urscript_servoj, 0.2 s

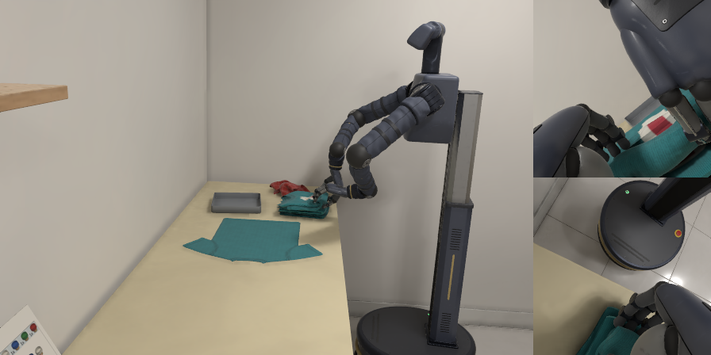R joints 62 20 -102 93 -122 71 85, 456 -52 74, 64 -4 -76, -76 4 -65, 31, tips 15 24 124, 21 70 126, 4 69 126, -13 69 122, -28 71 109. L joints 51 25 -124 98 -38 -90 126, 462 81 75, 65 -4 -76, -76 4 -65, 32, tips 16 -23 124, 21 -70 125, 4 -70 125, -12 -69 121, -28 -71 109. Torso joints 850. Base. Camera 225 2248 726, 21 -95 -24, -97 -22 3
servoj([1.0841, 0.3500, -1.7835, 1.6298, -2.1341, 1.2423, 1.4889]) # right
rq_move(173) # right
set_thumb([0.015, 0.024, 0.124]) # right
set_index([0.021, 0.070, 0.126]) # right
set_middle([0.004, 0.069, 0.126]) # right
set_ring([-0.013, 0.069, 0.122]) # right
set_little([-0.028, 0.071, 0.109]) # right
servoj([0.8816, 0.4356, -2.1653, 1.7030, -0.6582, -1.5724, 2.2014]) # left
rq_move(170) # left
set_thumb([0.016, -0.023, 0.124]) # left
set_index([0.021, -0.070, 0.125]) # left
set_middle([0.004, -0.070, 0.125]) # left
set_ring([-0.012, -0.069, 0.121]) # left
set_little([-0.028, -0.071, 0.109]) # left
set_torso([0.850])
set_base([0.000, 0.000, 0.0000])

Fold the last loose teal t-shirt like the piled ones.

servoj([1.0778, 0.3595, -1.7903, 1.6731, -2.1539, 1.2549, 1.5249]) # right
rq_move(176) # right
set_index([0.021, 0.069, 0.126]) # right
set_ring([-0.012, 0.069, 0.122]) # right
set_little([-0.028, 0.071, 0.110]) # right
servoj([0.8569, 0.4467, -2.1554, 1.7279, -0.6832, -1.5918, 2.1824]) # left
rq_move(179) # left
set_thumb([0.015, -0.026, 0.124]) # left
set_index([0.021, -0.069, 0.125]) # left
set_middle([0.004, -0.069, 0.125]) # left
set_ring([-0.013, -0.067, 0.122]) # left
set_little([-0.027, -0.069, 0.109]) # left
set_base([0.000, 0.000, 0.0002])
